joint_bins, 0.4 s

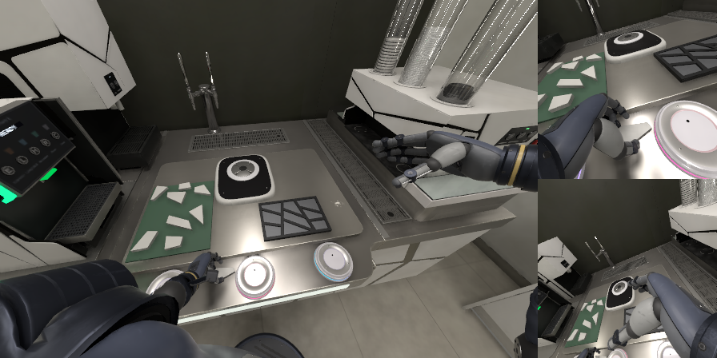R joints 47 29 -10 120 -99 84 -114, 469 -73 1383, -23 85 -47, 97 25 -2, 96, tips 15 -12 123, 21 106 124, 4 106 125, -13 107 122, -28 104 102. L joints -53 28 1 135 -11 -44 80, 275 278 939, 25 -32 -91, -79 -62 0, 28, tips 15 -17 124, 15 -76 125, 6 -43 74, -10 -41 66, -21 -39 60. Torso joints 879. Camera 126 33 1595, 67 28 -69, 39 -92 0

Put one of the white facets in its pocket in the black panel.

128 128 128 128 128 128 128 255 128 128 128 128 128 128 128 128 128 128 128 128 128 128 128 133 125 123 114 120 137 133 74 128 128 128 128 128 128 128 128 128 128 128 128 128 128 128 128
